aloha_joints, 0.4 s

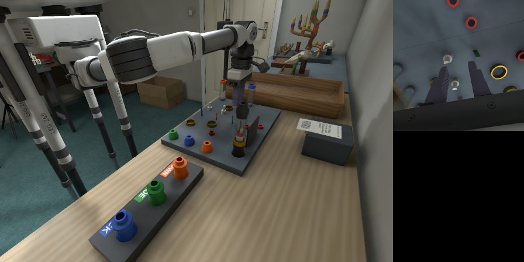R joints 15 103 -87 92 -77 93 -104, 697 287 105, 0 0 -100, 2 -100 0, 32. Torso joints 541. Camera 947 -325 387, -50 68 -54, 82 57 -4
[0.258, 1.798, -1.519, 1.603, -1.338, 1.619, -1.809, 0.29, 0.541]

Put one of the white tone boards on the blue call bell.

[0.198, 1.769, -1.556, 1.567, -1.372, 1.587, -1.793, 0.29, 0.541]
